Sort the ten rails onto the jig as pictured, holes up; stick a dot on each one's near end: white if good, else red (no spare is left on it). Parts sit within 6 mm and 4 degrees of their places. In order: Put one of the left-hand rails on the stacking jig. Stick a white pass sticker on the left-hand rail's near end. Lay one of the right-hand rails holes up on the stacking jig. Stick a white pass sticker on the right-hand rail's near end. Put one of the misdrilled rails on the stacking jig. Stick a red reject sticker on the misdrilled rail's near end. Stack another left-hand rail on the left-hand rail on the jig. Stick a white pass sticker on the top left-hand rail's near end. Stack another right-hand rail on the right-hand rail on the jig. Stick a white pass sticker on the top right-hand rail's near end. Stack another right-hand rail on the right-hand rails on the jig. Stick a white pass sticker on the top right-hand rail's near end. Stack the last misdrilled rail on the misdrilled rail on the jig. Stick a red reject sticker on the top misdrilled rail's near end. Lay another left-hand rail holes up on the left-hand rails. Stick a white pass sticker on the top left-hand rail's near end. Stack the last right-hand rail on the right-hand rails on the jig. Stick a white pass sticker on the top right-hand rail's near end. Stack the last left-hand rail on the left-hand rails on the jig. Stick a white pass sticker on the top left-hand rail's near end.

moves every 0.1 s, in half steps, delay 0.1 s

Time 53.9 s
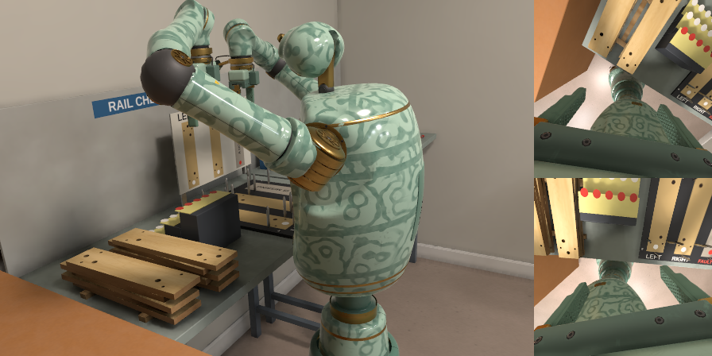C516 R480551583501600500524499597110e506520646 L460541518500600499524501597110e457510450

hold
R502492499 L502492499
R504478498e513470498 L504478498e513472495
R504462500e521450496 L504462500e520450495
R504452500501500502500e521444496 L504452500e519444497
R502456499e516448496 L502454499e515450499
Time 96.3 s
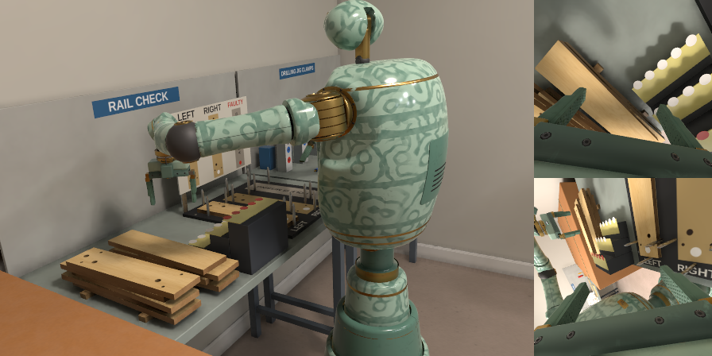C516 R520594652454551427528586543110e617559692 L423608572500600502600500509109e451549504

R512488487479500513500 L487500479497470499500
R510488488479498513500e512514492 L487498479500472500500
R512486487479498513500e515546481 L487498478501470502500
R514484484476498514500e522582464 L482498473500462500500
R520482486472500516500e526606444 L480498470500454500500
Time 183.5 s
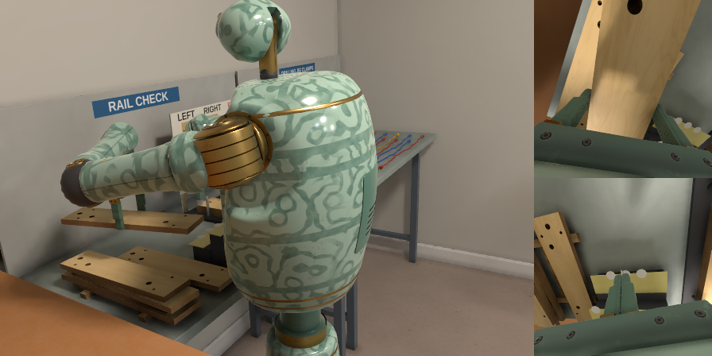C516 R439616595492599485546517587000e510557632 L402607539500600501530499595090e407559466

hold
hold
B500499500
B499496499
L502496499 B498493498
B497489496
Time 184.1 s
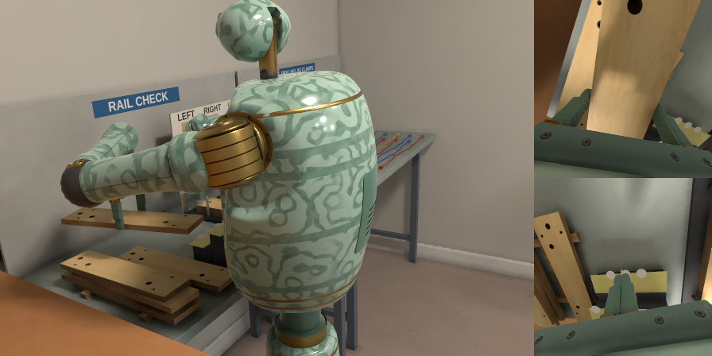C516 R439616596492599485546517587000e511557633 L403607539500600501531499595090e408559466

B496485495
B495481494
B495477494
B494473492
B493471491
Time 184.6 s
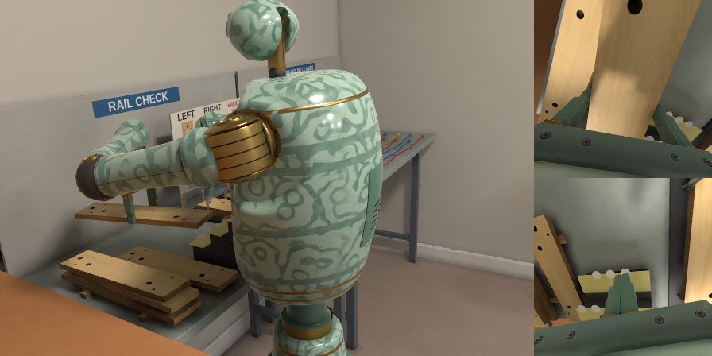C516 R446616605492599485547517586000e518557640 L409607549500600501532499595090e412559476

B492468490
B491465490
B490462489
B490460488
B490458487
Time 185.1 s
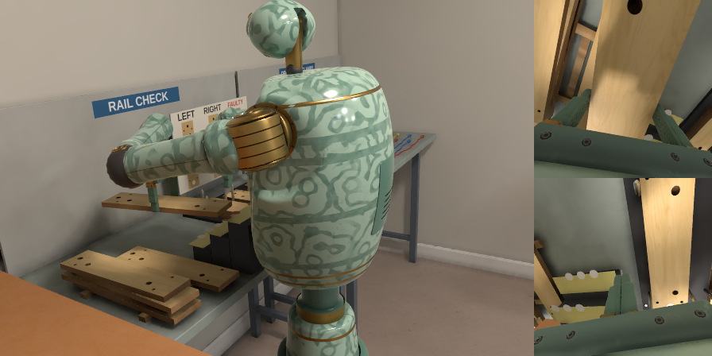C516 R461616623491598485551517584000e534557656 L421607569500600501536499593090e422559496

B489457487
B488455486
B488454486
B488453486
B488452485
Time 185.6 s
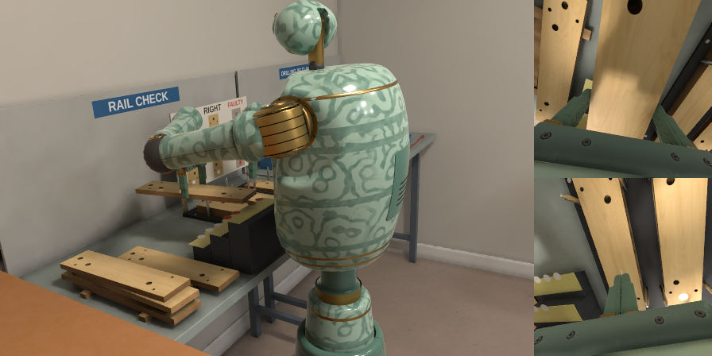C516 R481616647491598485555517582000e556557675 L438607594500600501541499591090e435559521

B488453485
B488453486
B488453486
B489454486
B489456487
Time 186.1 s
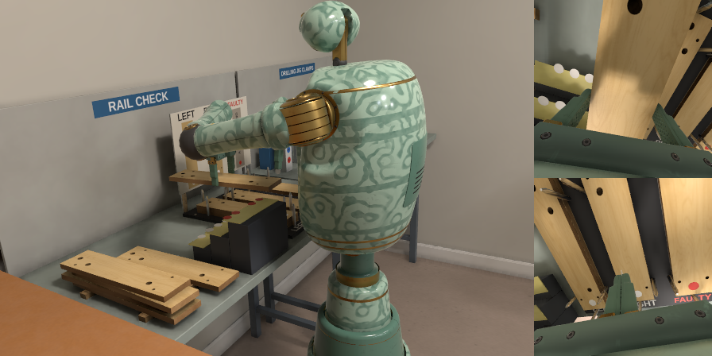C516 R504616671490598486559517579000e580557695 L459607621500600501546499589090e451559548

B489457487
B490459487
B490461488
B491463489
B491466490
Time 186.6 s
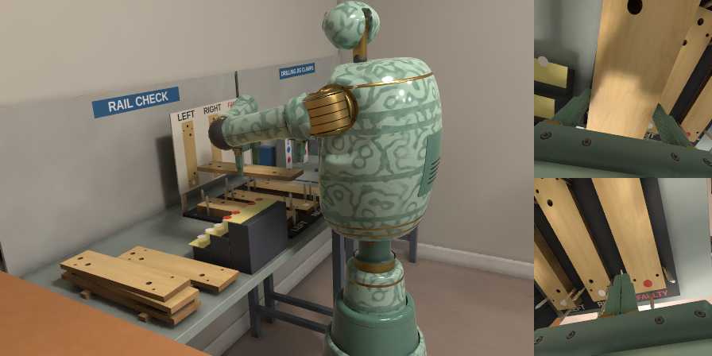C516 R526616691489598486563517575000e603557712 L478607643500600501550499587090e467559571

B492469491
B493472492
B494475492
B495479493
B496483495
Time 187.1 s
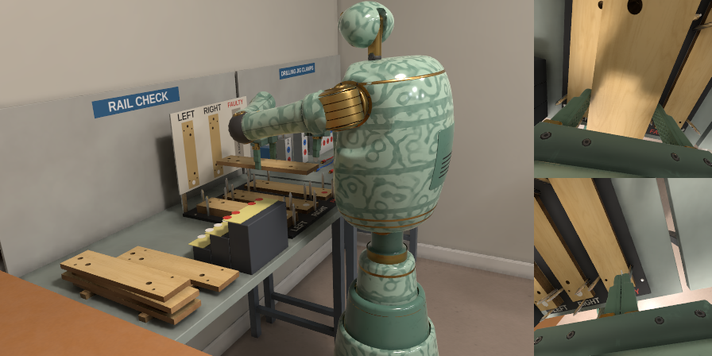C516 R542616705489598487566517573000e620557723 L492607659500600501553499585090e479559587

B497486496
B498490497
B498494498
hold
hold
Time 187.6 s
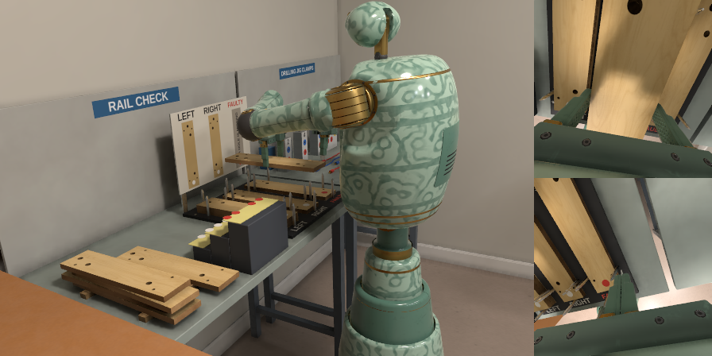C516 R548616710488598487567518572000e626557727 L498607665500600501554499584090e484559593

hold
hold
hold
hold
hold
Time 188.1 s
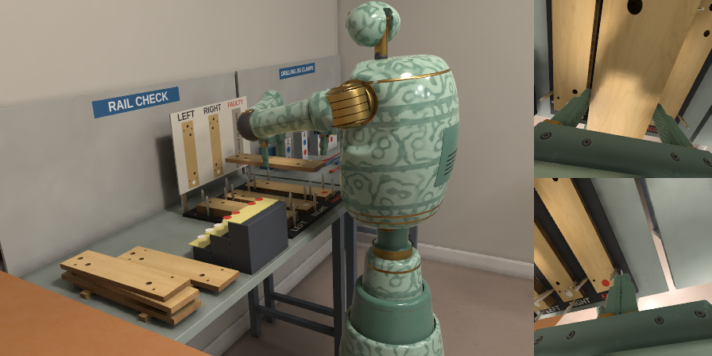C516 R549616710488598487567517572000e627557727 L498607665500600501554499584090e484559593

R500498496 L500500500
R495500487498504501500 L493518508
R490502476496506504500 L484538517
R486504462493510508500 L475554526
R483504453491514509500 L471564531
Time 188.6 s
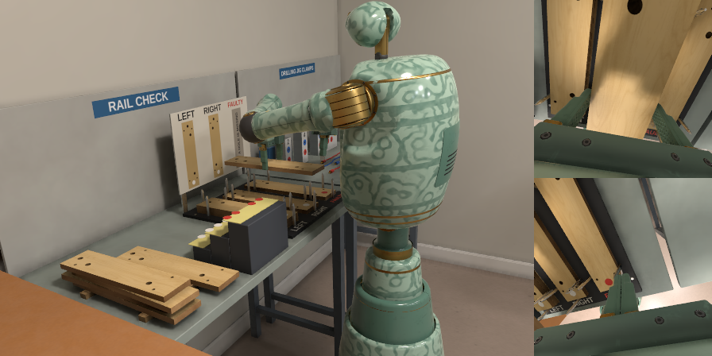C516 R547616707487598486568519570000e626558727 L496612667500600501554499584090e486561595

R477506442490516512500 L477570525
R473506433489518514500 L486570516
R472504431488518515500 L493568508
R474504435489518514500 L498566501
R477504442490516512500 L500558500
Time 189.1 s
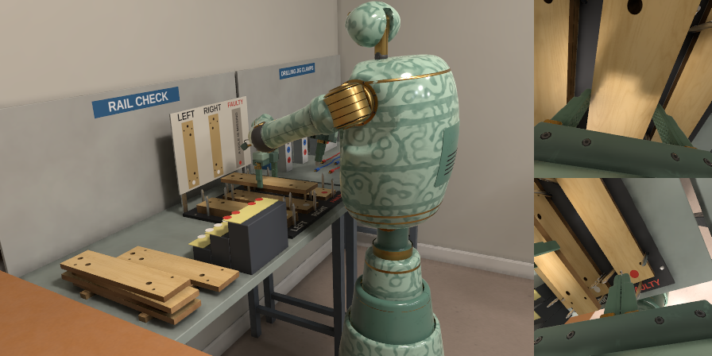C516 R541618692473594480575534557000e624562726 L491631673500600501554499584090e494571600

R481502454492512511500 L500550500
R485502465496508509500 L500536500
R489500474496506506500 L501526497
R495500485497504504500 L501512497
hold
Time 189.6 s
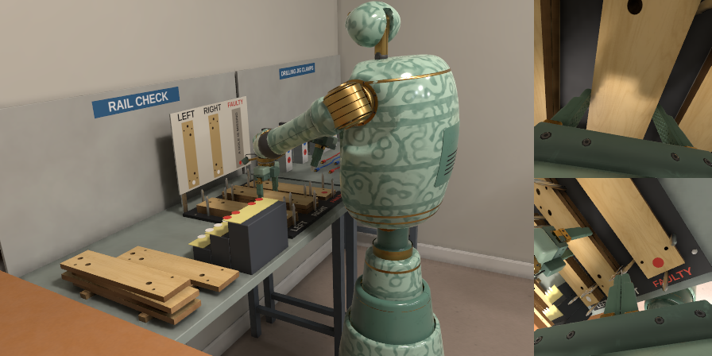C516 R536618680463590478578543546000e620567725 L491644673500600501554499584090e498576601

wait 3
L500496500
hold
hold
R502498499
L502500499500500500519
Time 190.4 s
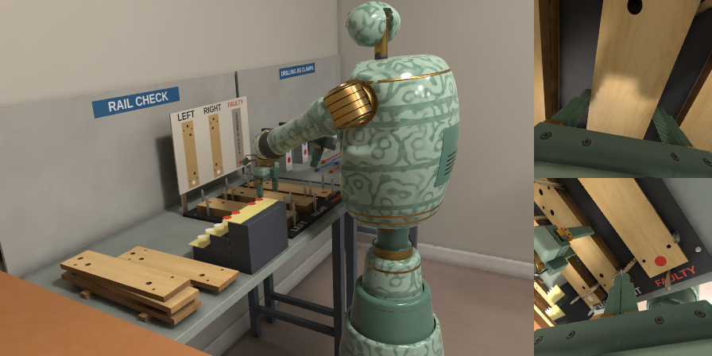C516 R535619679462590477578544545000e620567725 L491644673500600501554499584090e498576601

R500500496
R498500492 L502502499
R497500490
R495500491
R496500488 L500484500
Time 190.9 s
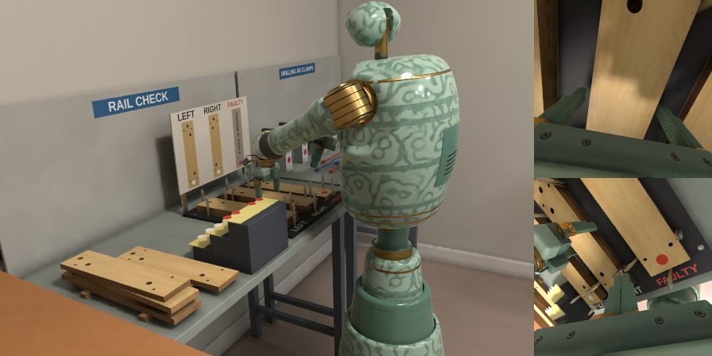C516 R535619678462590477578544545000e619568725 L491644673500600501554499584109e499576601

R495502485 L499462498
R490502471 L497438495
R485504456 L494424487
R476506434 L483422471
R468508415 L469428451
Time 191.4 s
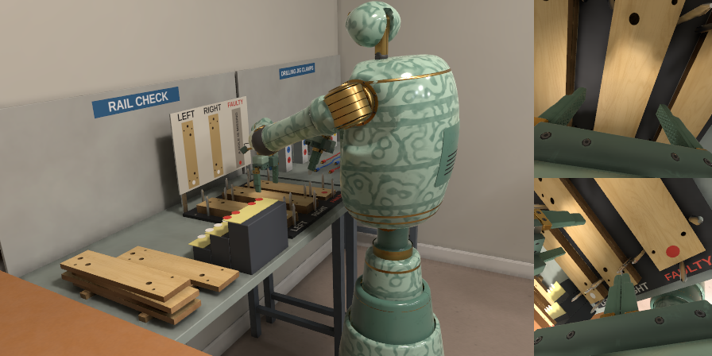C516 R532620670462590477578544545000e614571724 L490630671500600502554499584109e493572599

R466512410 L458434434
R468518418 L452438423
R476536438 L454444427
R483556457 L460452435
R487560475 L468464449
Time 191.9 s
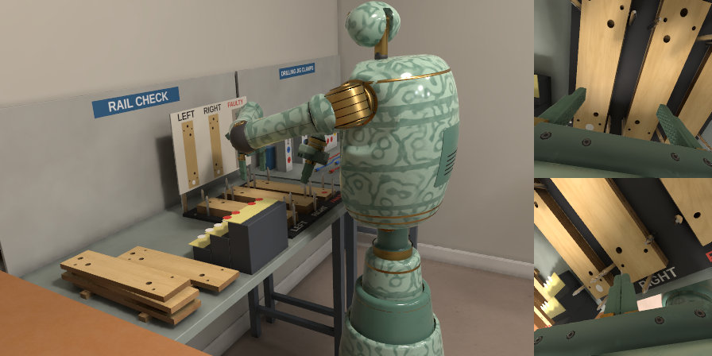C516 R523627650462590478578544545000e594583716 L478613653499600502554499584109e479565582

R489548488 L477474463
R495528494 L487484478
R499510498
hold
hold
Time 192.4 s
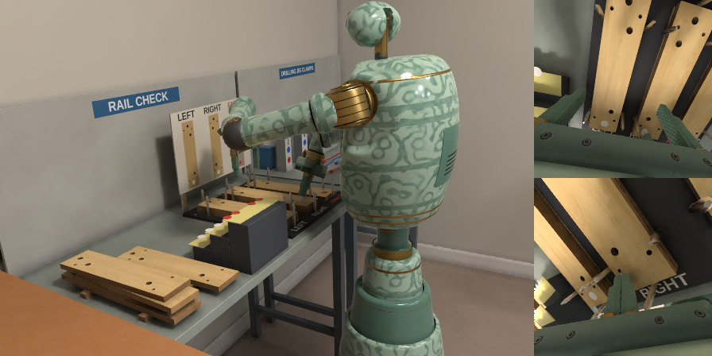C516 R521635647462590478578544545000e593589711 L474608647500600501554499584109e475561573

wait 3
R500498500
hold
hold
R500498500500500500512
hold
hold
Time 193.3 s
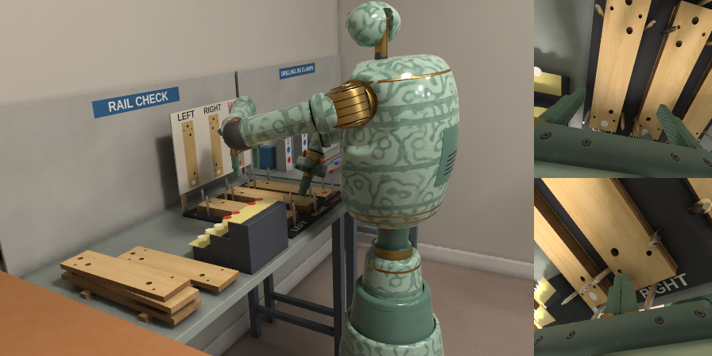C516 R521635647462590477578544545007e593589711 L474608647500600501554499584109e475561574

R502500499
hold
R505504502
R513510507
R517512507504500494500
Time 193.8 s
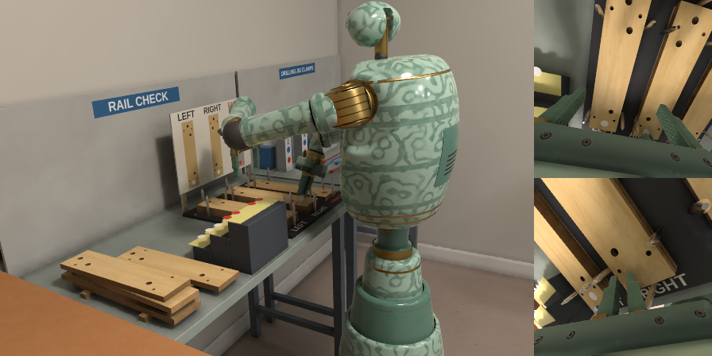C516 R522636647462590478578544545012e593589711 L474608647500600501554499584109e475561574

R517512507507500487500
R513512507512500480500
R509512504517500471500
R506510504518500469500
R504508504518500469500
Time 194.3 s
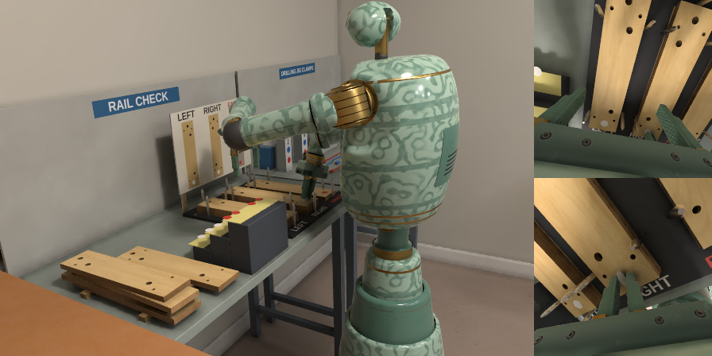C516 R526639649476596486583528548012e588588710 L474608647500600501554499584109e475561574

R506506504517500471500
R508504503515500477500
R506506504511500481500
R504510503508500485500
R502506499
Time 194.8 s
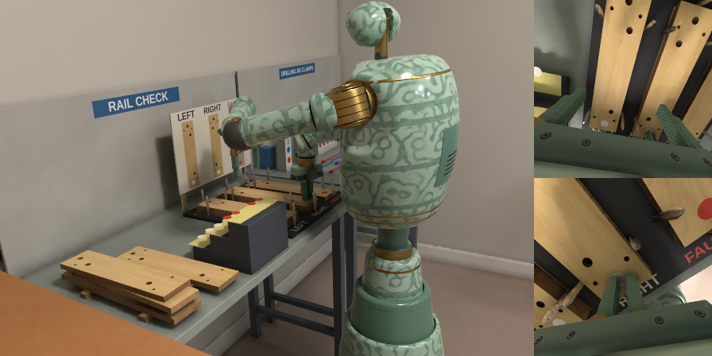C516 R527642651500600500586500550012e574583706 L474608647500600501554499584109e475561574

hold
hold
R502488499497498504500
R499466498494496510500
R496438497490492516500
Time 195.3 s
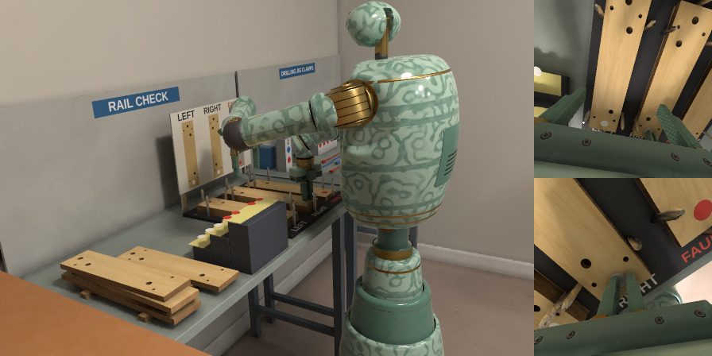C516 R527641651502600501586498551012e572582705 L474609647500600501554499584109e475561574

R497422499488488520500
R496426509488478520500
R495438521485468519500
R495448534484458517500
R497456539483452515500e562498529
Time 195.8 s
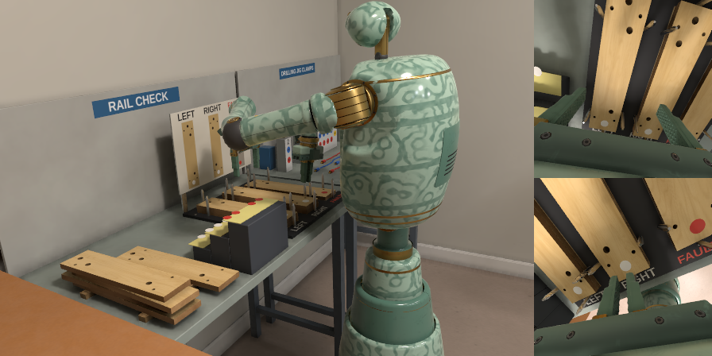C516 R526623653486598488575518564012e580576714 L474608647500600501554499584109e475561574

R499464538484454513500
R498470532485462510500
R499476525487470506500
R500484518493478504500
R500492509496490502500
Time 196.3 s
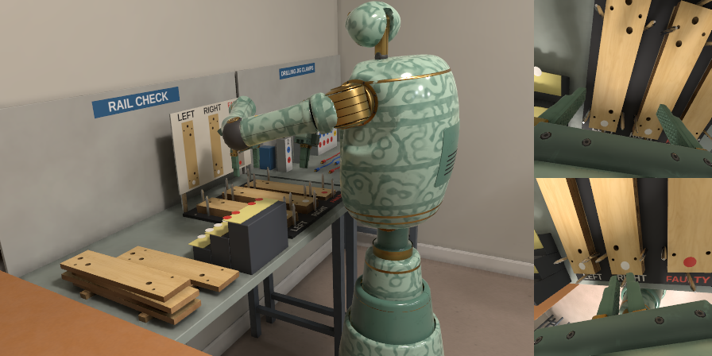C516 R525613662484593468543536583012e593574720 L474608647500600501554499584109e475561574

hold
R501498497500500500500
hold
R500500500
hold
